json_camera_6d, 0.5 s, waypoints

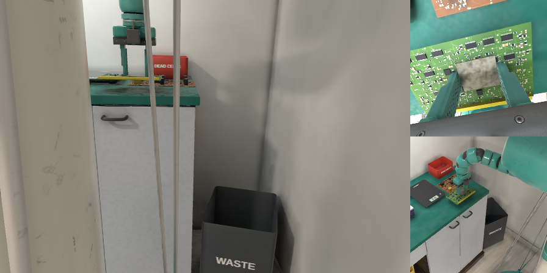R -195 -184 846, -4 95 31, 99 0 11, 49. Camera 899, 4 -95 -31
{"arm": {"position": [-0.195, -0.184, 0.846], "rotation": [-0.104, -0.315, 0.943, 0.994, 0.002, 0.110], "gripper": 0.049}}

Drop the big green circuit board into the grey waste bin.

{"arm": {"position": [-0.006, -0.194, 0.875], "rotation": [0.025, -0.409, 0.912, 1.000, 0.027, -0.015], "gripper": 0.039}}
